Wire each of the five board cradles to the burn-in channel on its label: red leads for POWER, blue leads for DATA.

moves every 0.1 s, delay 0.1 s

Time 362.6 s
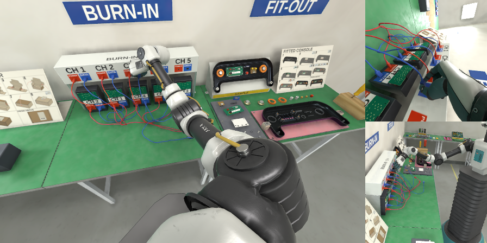C549 R447615429479573565405500470001t520537623i517560626m507545563r490543556l478542551e510596337 E451549

R503498510501498500500t496520491
R502498512t495520492
R503498513t498520491i505472487
R503498513t497519492
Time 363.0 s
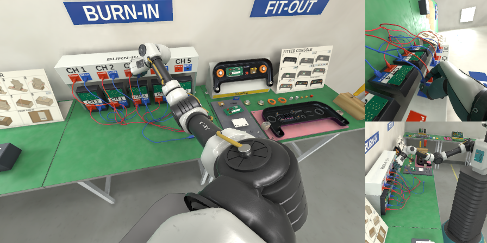C549 R446614431477573565405499468000t523541622i515563626m507545563r490543556l478542551e509593340 E451549

R504501513
R504501512
hold
hold
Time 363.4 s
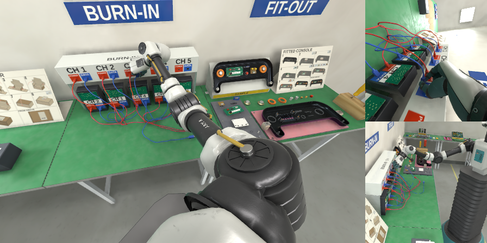C549 R446614433477573565405499467000t526544620i515565626m507545563r490543556l478542551e508591340 E451549

hold
R506501508501503499500
R507502505501504499500t495510496i504475491
R507502502502505499500t498503499i501491498
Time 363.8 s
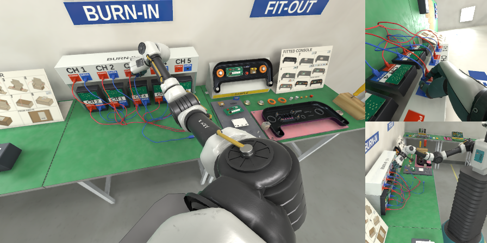C549 R446614432478573565405499469000t526544620i516565626m507545563r490543556l478542551e509592340 E451549

R507501500501505499500t500499500i499501500
R506499499501504499500t500496500i499502499
R502497498t499494501i500503500
R498497496504501500500i500502500
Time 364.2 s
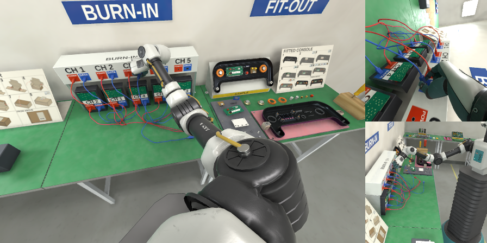C549 R448615431482573566404500474001t526541620i515569626m507545563r490543556l478542551e510595336 E451549

R497497495507502501500t499497501i500501500m500500501
R498499495511503503500t495494502i500499499m500499505r500499502l500499501
R499499496514503504500t492492503i500498499m500500506r500498506l501498505
R500501497516503504500t492492502i500498499m500500506r500499505l500499504
